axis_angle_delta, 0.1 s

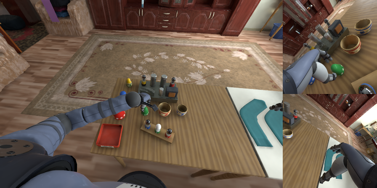R 463 -405 293, 0 0 -100, 100 0 0, 96, tips 15 -12 123, 21 106 124, 4 106 125, -13 107 122, -28 104 102. L 523 121 72, 3 0 -100, -99 16 -3, 46, tips 15 -16 124, 24 -77 125, 6 -77 125, -10 -41 66, -21 -39 59. Base. Head 17 50. Camera 124 22 683, 61 19 -77, 29 -96 0

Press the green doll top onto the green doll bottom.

right position: 0.0 0.0 0.0
left position: 0.0 0.0 -2.1; rotation: -0.38 -0.91 0.16 0.1; gripper: 4.5; thumb: 0.0 -0.1 0.0; index: 0.0 0.0 0.0; middle: 0.0 0.1 0.0; ring: 0.0 0.0 0.0; little: 0.0 0.0 -0.1
base: 0.0 0.0 0.0
